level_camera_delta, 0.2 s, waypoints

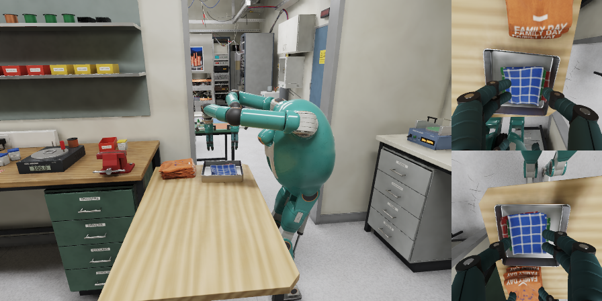R 42 478 1513, -4 100 3, 6 4 -100, 49, tips 0 -34 146, 12 33 147, -12 33 147. L -103 480 1511, 4 100 5, -6 -4 100, 50, tips 0 34 145, 12 -33 147, -12 -33 147. Base. Camera 668, -1 32 95, 100 2 0

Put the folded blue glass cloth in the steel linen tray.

R499498501500500500506t500497500i500503500m500503500 L502498493500500500506t500503500i500496500m500497500 B500500500
